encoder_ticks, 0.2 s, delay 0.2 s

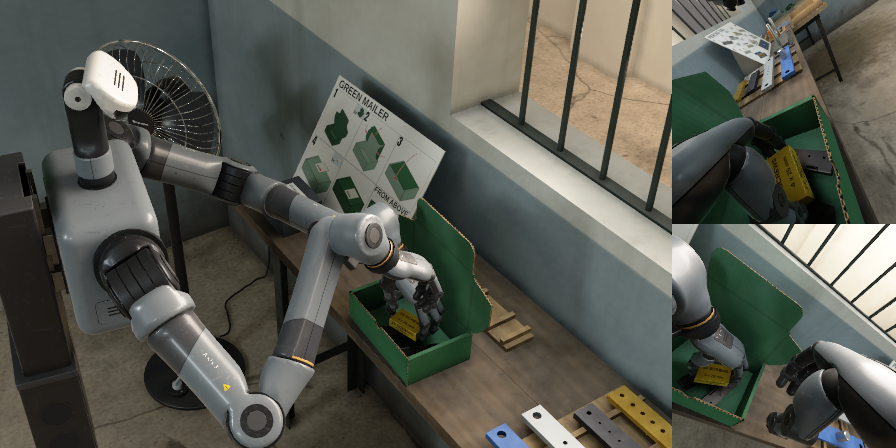R joints 23 51 -8 129 42 -97 40, 541 -265 229, 0 0 -100, 100 0 0, 32, tips 17 23 123, 26 71 125, 6 71 124, -15 72 121. L joints 59 12 -58 75 52 -59 6, 599 -156 57, -1 2 -100, -50 86 2, 66, tips 17 -6 124, 27 -88 125, 6 -89 124, -16 -82 121. Torso joints 680. Base. Camera -28 -1464 1414, 27 75 -61, 94 -35 -1
2305,2625,1956,3515,2531,940,2498,32,17,23,123,26,71,125,6,71,124,-15,72,121,2714,2185,1393,2903,2641,1373,2113,66,17,-6,124,27,-88,125,6,-89,124,-16,-82,121,680,0,0,2048

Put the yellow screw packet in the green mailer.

2305,2624,1955,3512,2533,944,2493,32,17,22,123,26,71,124,6,71,125,-15,72,121,2695,2169,1383,2854,2655,1424,2061,51,18,-14,124,27,-83,125,6,-85,124,-16,-82,121,681,0,0,2048
